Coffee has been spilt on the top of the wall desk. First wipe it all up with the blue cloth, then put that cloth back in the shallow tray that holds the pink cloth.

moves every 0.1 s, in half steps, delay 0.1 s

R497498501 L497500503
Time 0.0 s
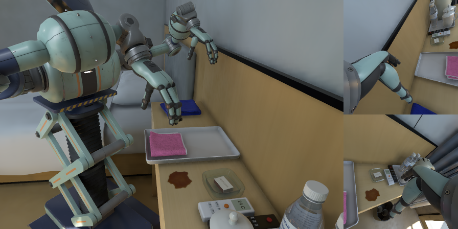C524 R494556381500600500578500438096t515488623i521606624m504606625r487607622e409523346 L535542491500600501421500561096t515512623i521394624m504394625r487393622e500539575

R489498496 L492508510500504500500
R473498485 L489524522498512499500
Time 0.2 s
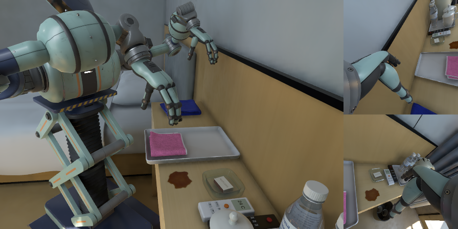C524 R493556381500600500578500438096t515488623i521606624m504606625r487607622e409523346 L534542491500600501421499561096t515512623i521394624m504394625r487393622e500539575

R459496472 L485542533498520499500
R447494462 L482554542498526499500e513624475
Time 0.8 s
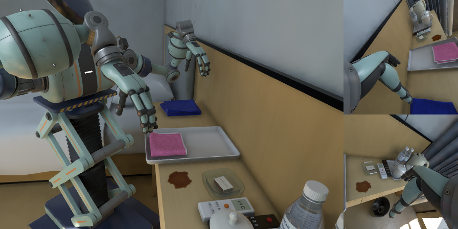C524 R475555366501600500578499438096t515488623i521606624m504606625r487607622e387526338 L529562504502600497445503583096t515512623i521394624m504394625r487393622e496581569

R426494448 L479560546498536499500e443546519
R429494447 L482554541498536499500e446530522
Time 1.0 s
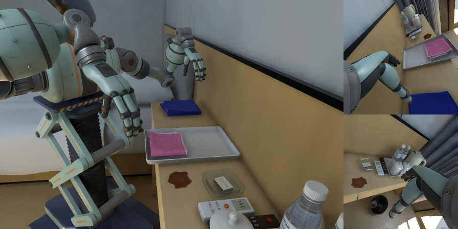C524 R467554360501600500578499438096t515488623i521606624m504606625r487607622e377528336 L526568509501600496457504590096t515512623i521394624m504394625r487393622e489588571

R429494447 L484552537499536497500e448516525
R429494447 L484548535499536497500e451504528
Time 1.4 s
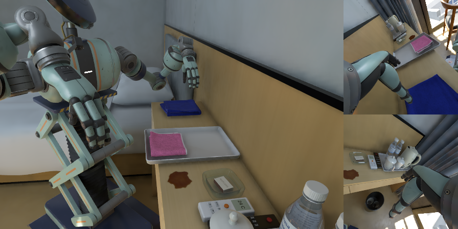C524 R454554350501600500578499438096t515488623i521606624m504606625r487607622e363531336 L524578515501600494479506598096t515512623i521394624m504394625r487393622e479592575

R454494468 L481576546500516500500e425500530
R466496476 L480584548500512500500e422500525
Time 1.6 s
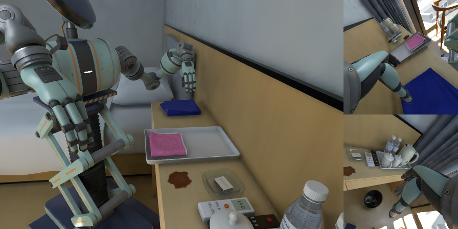C524 R447553345501600500578499438096t515488623i521606624m504606625r487607622e352534337 L521588521500600493487507599096t515512623i521394624m504394625r487393622e466594580

R479498487 L481582544501508498500e435508512
L484572537501506498500e456516500
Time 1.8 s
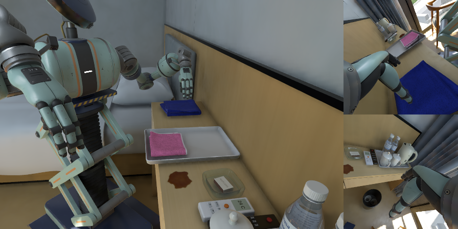C524 R445553343500600500578500438096t515488623i521606624m504606625r487607622e351534338 L519596525500600493490507599096t515512623i521394624m504394625r487393622e460594581

L487556527500506500500e477514494
L491542520e489508496
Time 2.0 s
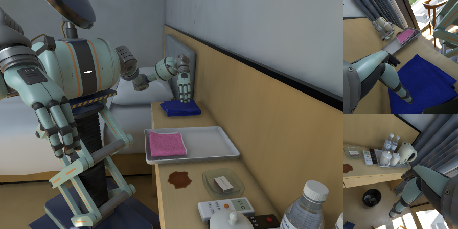C524 R445553343500600500578500438096t515488623i521606624m504606625r487607622e350535338 L518603528501600493492507599096t515512623i521394624m504394625r487393622e453597581

L494526513500502500500
L496510505
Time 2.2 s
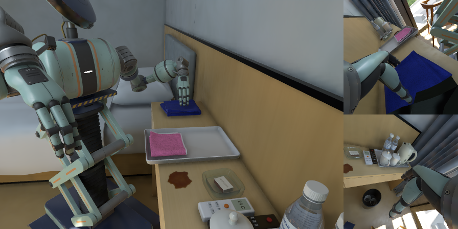C524 R445553343500600500578500438096t515488623i521606624m504606625r487607622e350535338 L517607530500600493493507599096t515512623i521394624m504394625r487393622e450598580

hold
hold
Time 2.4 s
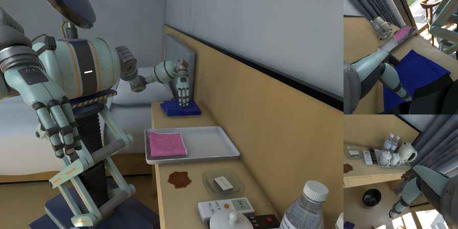C524 R445553343500600500578500438096t515488623i521606624m504606625r487607622e350535338 L517608530501600493493507600096t515512623i521394624m504394625r487393622e449599580

hold
hold
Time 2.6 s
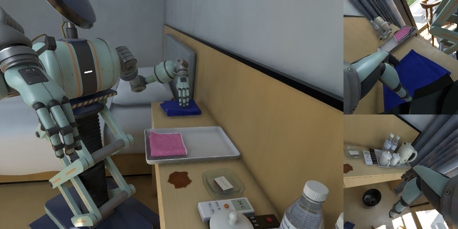C524 R445553343500600500578500438096t515488623i521606624m504606625r487607622e350535338 L517608530500600493493507600096t515512623i521394624m504394625r487393622e449599580

R497496503 L497496503
hold
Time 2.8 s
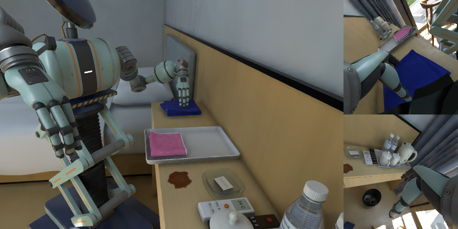C524 R445553343500600500578500438096t515488623i521606624m504606625r487607622e350535338 L517608530501600493493507600096t515512623i521394624m504394625r487393622e449599580

hold
R497498503
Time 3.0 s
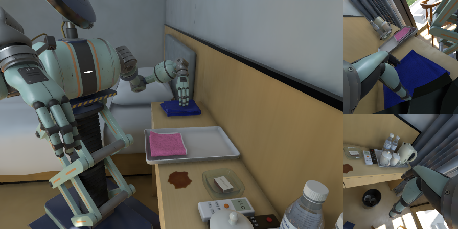C524 R445553343500600500578500438096t515488623i521606624m504606625r487607622e350535338 L517608530501600493493507600096t515512623i521394624m504394625r487393622e449598580

L498502499
L498506499500502500500
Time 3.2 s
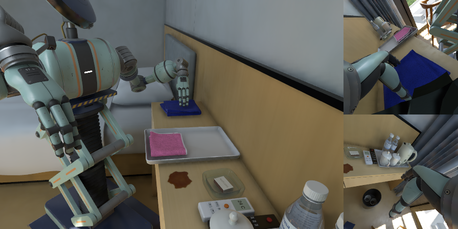C524 R445553344500600500578500438096t515488623i521606624m504606625r487607622e350535338 L517608530500600493493507600096t515512623i521394624m504394625r487393622e449599580

L498510499
L498510499
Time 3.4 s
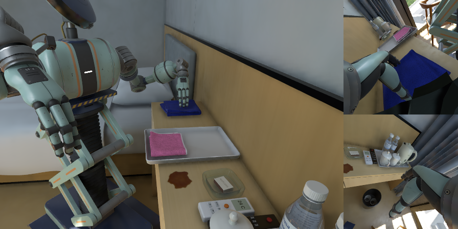C524 R445553344500600500578500438096t515488623i521606624m504606625r487607622e350535338 L517609530500600493494507600096t515512623i521394624m504394625r487393622e449599580

L497510501
L497510501
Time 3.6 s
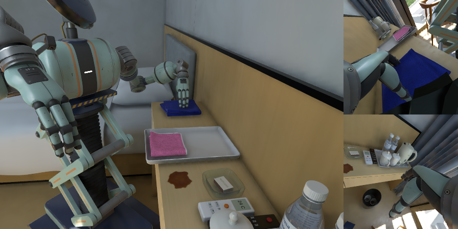C524 R445553344500600500578500438096t515488623i521606624m504606625r487607622e350535338 L517610530500600493494507600096t515512623i521394624m504394625r487393622e448599579

L499510502
L499510502
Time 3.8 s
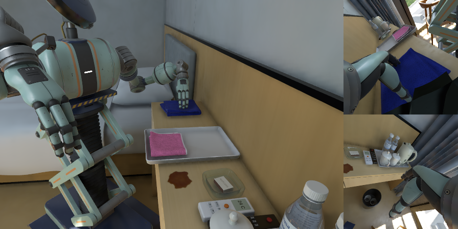C524 R444553344500600500578500438096t515488623i521606624m504606625r487607622e350535338 L517611530500600493494507600096t515512623i521394624m504394625r487393622e448599579

L499510502
L497512501
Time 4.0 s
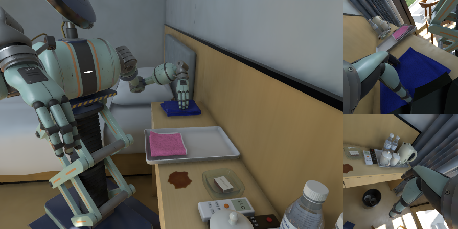C524 R444553344500600500578500438096t515488623i521606624m504606625r487607622e350535338 L517612530500600493494507600096t515512623i521394624m504394625r487393622e447600579

L497512501
L499512502
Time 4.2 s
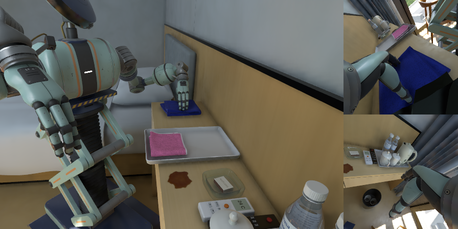C524 R444553343500600500578500438096t515488623i521606624m504606625r487607622e350535338 L517613530500600493494507600096t515512623i521394624m504394625r487393622e447600579

L499512502
L499514502
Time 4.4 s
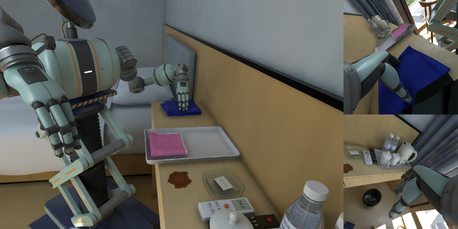C524 R444553343500600500578500438096t515488623i521606624m504606625r487607622e350535338 L517614530501600494494506600096t515513623i521394624m504394625r487393622e447600579

L499498502
Lm500499500
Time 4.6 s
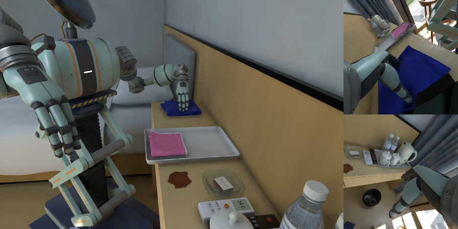C524 R444553343500600500578500438096t515488623i521606624m504606625r487607622e350535338 L517614530501600494494506600096t515513623i521394624m504394625r487393622e447600579

hold
hold
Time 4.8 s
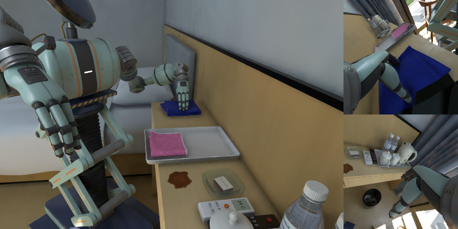C524 R445553344500600500578500438096t515488623i521606624m504606625r487607622e350535338 L517614530500600494494506600096t515513623i521394624m504394625r487393622e447600579

Lt499499500
hold
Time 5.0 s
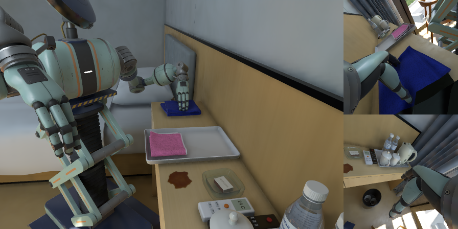C524 R444553343500600500578500438096t515488623i521606624m504606625r487607622e350535338 L517614530500600494494506600096t515513623i521394624m504394625r487393622e447600579

Lt500496501i500503501m500503500r500503500
Lt500493502i500505501m500505500r500505500
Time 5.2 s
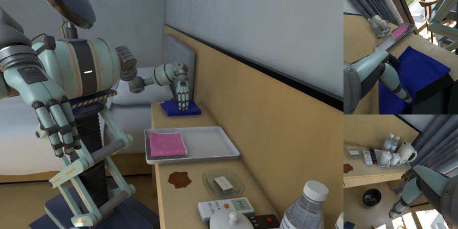C524 R444553344500600500578500438096t515488623i521606624m504606625r487607622e350535338 L517614530500600494494506600096t515513623i521394624m504394625r487393622e447600579

L497504501t500490502m500505500r500505500
Lt500490501i500505500m500505500r500505500
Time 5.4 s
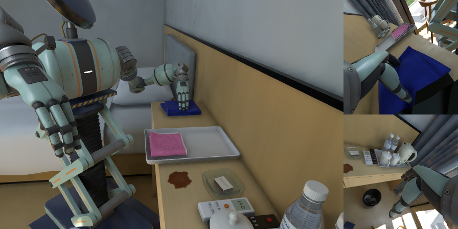C524 R444553343500600500578500438096t515488623i521606624m504606625r487607622e350535338 L517614530501600494494506600096t515510623i521399625m504398625r488398622e447600579

Lt500491501i500506500m500505500r500505500
Lt500492501i500506500m500505500r500505500
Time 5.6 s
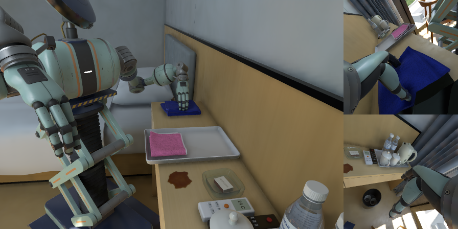C524 R444553343500600500578500438096t515488623i521606624m504606625r487607622e350535338 L517614530501600494494506600090t515506624i521402625m504400625r488401621e447600579

Lt500491501i500506500m500505500r500505500
Li500506500m500505500r500505500
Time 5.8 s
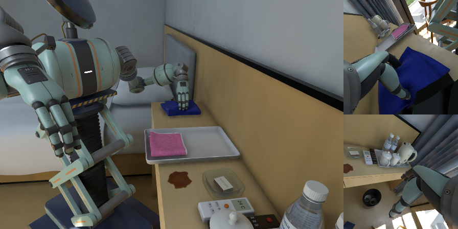C524 R444553343500600500578500438096t515488623i521606624m504606625r487607622e350535338 L517614530501600494494506600085t514505624i521405625m504403625r488404621e447600579

Li500507500m500505500r500505500
L499504502t501492500i500507500m500505500r500505500
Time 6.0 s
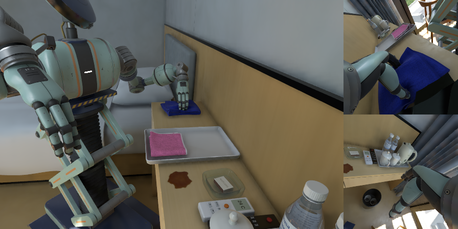C524 R444553343500600500578500438096t515488623i521606624m504606625r487607622e350535338 L517614530501600494494506600080t514502624i521408625m504406625r488407621e447600579

Li500507500m500505500r500505500
Lt501492500i500507500m500505500r500505500
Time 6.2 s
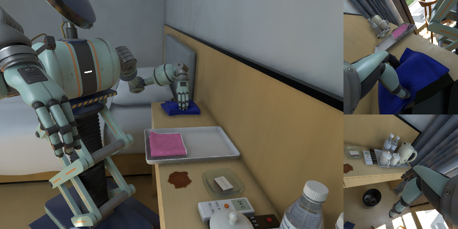C524 R444553343500600500578500438096t515488623i521606624m504606625r487607622e350535338 L517614530501600494494506600073t515499624i521412625m504409625r488409621e447600579

Lt500492501i500507501m500505501r500505500
Lt500492501i500506501m500505501r500505500
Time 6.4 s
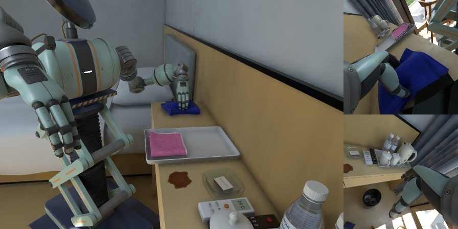C524 R444553343500600500578500438096t515488623i521606624m504606625r487607622e350535338 L517614530501600494494506600069t515497624i521414625m504412625r488412621e447600579

Li500505500m500505500r500505500
Li500505500m500505500r500505500
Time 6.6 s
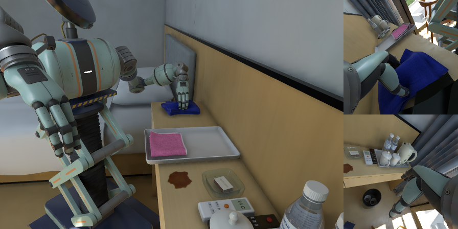C524 R444553343500600500578500438096t515488623i521606624m504606625r487607622e350535338 L517614530501600494494506600063t514495624i521418626m504415626r488415621e447600579

Li500505500m500505500r500505500
Li500505500m500505500r500505500
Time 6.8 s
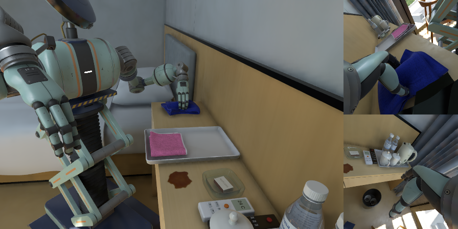C524 R444553343500600500578500438096t515488623i521606624m504606625r487607622e350535338 L517614530501600494494506600061t514494624i521419626m504417625r488417621e447600579

Li500505500m500505500r500505500
Lt501500500i500505500m500505500r500505500
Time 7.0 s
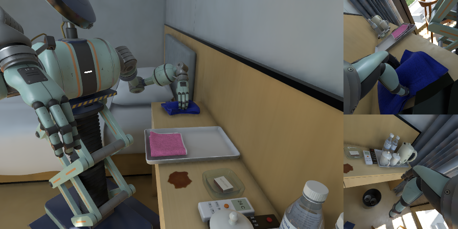C524 R444553343500600500578500438096t515488623i521606624m504606625r487607622e350535338 L517614530501600494494506600058t514494624i521422626m504421625r488421621e447600579

Li500506500m500505500r500505500
Li500506500m500505500r500505500
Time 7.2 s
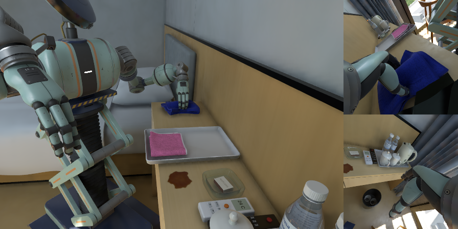C524 R444553343500600500578500438096t515488623i521606624m504606625r487607622e350535338 L517614530501600494494506600056t514495624i521424626m504422626r488423622e447600579

Li500506500m500505500r500505500
Li500507500m500506500r500505500
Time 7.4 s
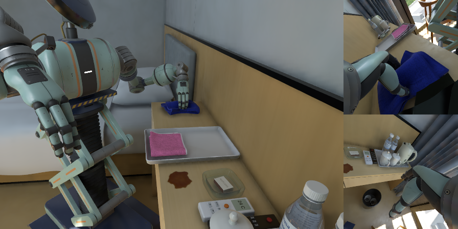C524 R444553343500600500578500438096t515488623i521606624m504606625r487607622e350535338 L517614530501600494494506600053t515495624i521428626m504426626r488426622e447600579

Li500507499m500506499r500505500
Li500508499m500506499r500505500
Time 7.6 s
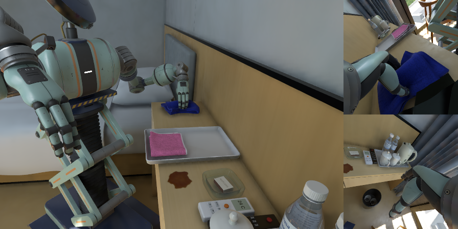C524 R444553343500600500578500438096t515488623i521606624m504606625r487607622e350535338 L517614530501600494494506600050t515495624i521431626m504429626r488429622e447600579

Li500507500m500505500r500505500
Lm500504500r500505500
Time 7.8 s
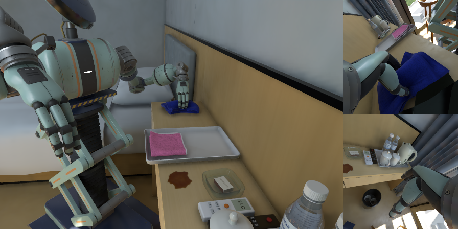C524 R444553343500600500578500438096t515488623i521606624m504606625r487607622e350535338 L517614530501600494494506600047t515496624i521434626m504432625r488432622e447600579

Li500507499m500505500r500505500
Li500508499m500505500r500505500
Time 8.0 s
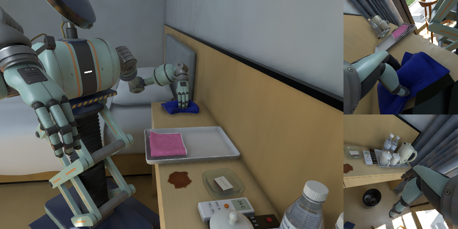C524 R444553343500600500578500438096t515488623i521606624m504606625r487607622e350535338 L517614530501600494494507600045t515496624i521436626m504434625r488435622e447600579

Li500508499m500505500r500506500
Lm500505500r500506500
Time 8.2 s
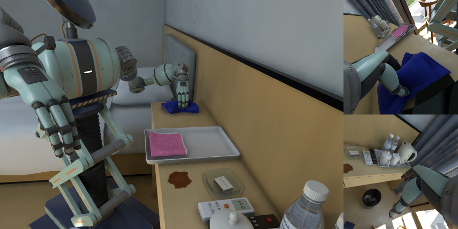C524 R444553343500600500578500438096t515488623i521606624m504606625r487607622e350535338 L517614530501600493494507600042t515496624i521440626m504437625r488437622e447600579

Li500507499m500505500r500506499
L499504504i500507499m500505500r500506499
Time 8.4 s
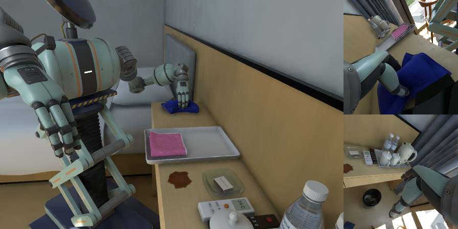C524 R444553343500600500578500438096t515488623i521606624m504606625r487607622e350535338 L517614530501600493494507600040t515496624i521442626m504439626r488441622e447600579

Li500507499m500506499r500506499
Li500507499m500506499r500505500
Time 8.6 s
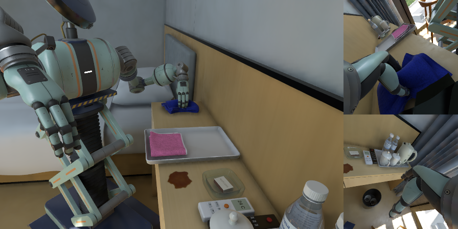C524 R444553343500600500578500438096t515488623i521606624m504606625r487607622e350535338 L517614530501600493494507600039t515496624i521444626m504441626r488443622e447600579

Li500507499m500505500r500505500
Li500507499m500505500r500505500
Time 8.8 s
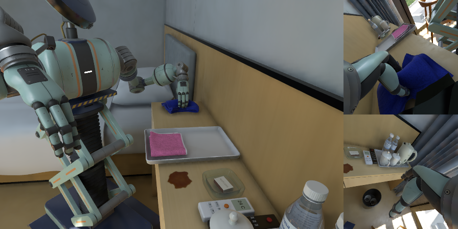C524 R444553343500600500578500438096t515488623i521606624m504606625r487607622e350535338 L517614530501600493494507600036t515497624i521446626m504444625r488445622e447600579

Li500502499m500506499r500506499
Lm500506499r500506499
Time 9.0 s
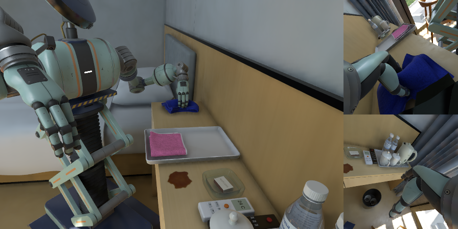C524 R444553343500600500578500438096t515488623i521606624m504606625r487607622e350535338 L517614530501600493494507600034t515497624i521450626m504447626r487449622e447600579

L496504505m500506499
Lt500488500i499505498m500502499
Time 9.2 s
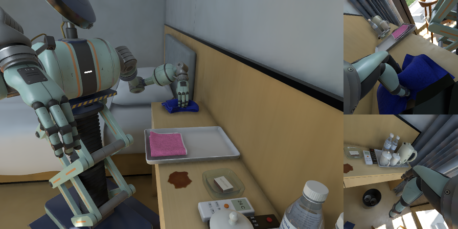C524 R444553343500600500578500438096t515488623i521606624m504606625r487607622e350535338 L517613530501600493494507600033t515498624i521451625m504449626r487451622e447600579

Lt501470497i498514494m500506496
Lt503452490i497522488m501512493
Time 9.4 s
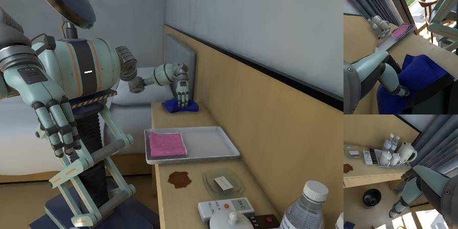C524 R444553343500600500578500438096t515488623i521606624m504606625r487607622e350535338 L517613530501600494494506600030t515496624i521453624m504450625r487452622e447600579

Lt505446484i496523486m502516492
L499504502t505449484i495520488
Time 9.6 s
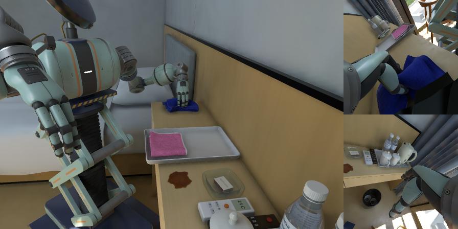C524 R444553344500600500578500438096t515488623i521606624m504606625r487607622e350535338 L517614530501600494494506600020t514489624i522456624m504452624r487452622e447600579

Lt505450483i496522487m502513493
Lt505450483
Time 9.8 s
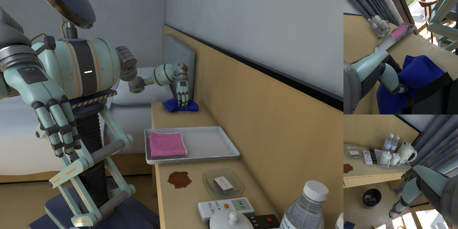C524 R444553343500600500578500438096t515488623i521606624m504606625r487607622e350535338 L517614530501600494494506600018t515487624i521455624m503453625r487452622e447600579

Lt505448482
Lt505448481
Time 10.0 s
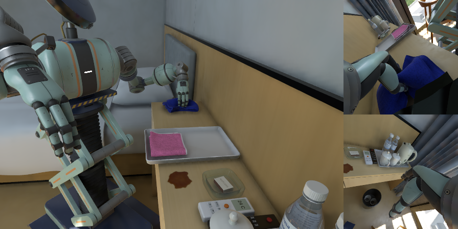C524 R444553344500600500578500438096t515488623i521606624m504606625r487607622e350535338 L517614530501600494494506600018t515487624i521455624m504453625r487452622e447600579

hold
hold
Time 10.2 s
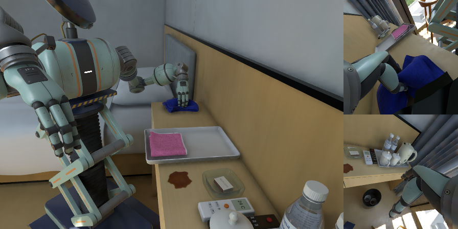C524 R444553344500600500578500438096t515488623i521606624m504606625r487607622e350535338 L517613530501600494494506600017t515486624i521454624m504453625r487451622e447600579

L499492502
L497474501
